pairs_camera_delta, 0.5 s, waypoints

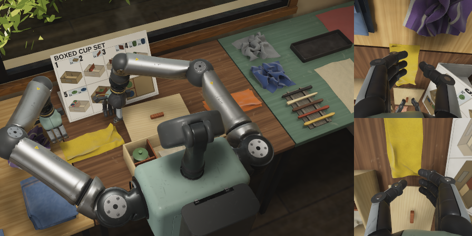R -261 -8 1843, -21 68 71, -48 -70 53, 24, tips 0 -22 145, 23 20 147, 0 20 147, -23 20 147. L -468 59 1772, 7 56 82, -43 -73 54, 25, tips 0 22 145, 23 -20 147, 0 -20 147, -23 -20 146. Base. Camera 1554, 5 -62 -78

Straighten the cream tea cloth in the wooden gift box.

R: position x=+60 y=-53 z=-45 rotation rx=+1.0 ry=-5.4 rz=-7.7 grip=+1 thumb thumb_x=+0 thumb_y=-1 thumb_z=+0 index index_x=+0 index_y=+0 index_z=+0 middle middle_x=+0 middle_y=+0 middle_z=+0 ring ring_x=+0 ring_y=+0 ring_z=+0 | L: position x=+0 y=+0 z=+0 grip=-1 thumb thumb_x=+0 thumb_y=+0 thumb_z=+0 index index_x=+0 index_y=-1 index_z=+0 middle middle_x=+0 middle_y=+0 middle_z=+0 ring ring_x=+0 ring_y=+0 ring_z=+1 | base forward=+0 left=+0 turn_left=+0.0
